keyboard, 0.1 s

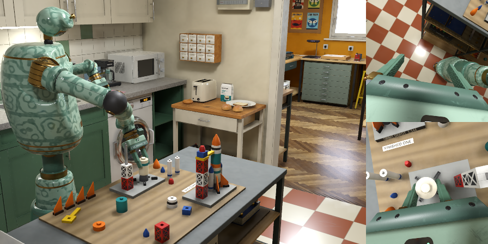R -177 655 1633, 41 86 -29, -58 0 -82, 43. L -447 488 2233, 47 87 -17, -34 0 -94, 110. Base. Camera 759, 0 27 96, 100 0 0

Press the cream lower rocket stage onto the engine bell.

R> d1 f3 x10
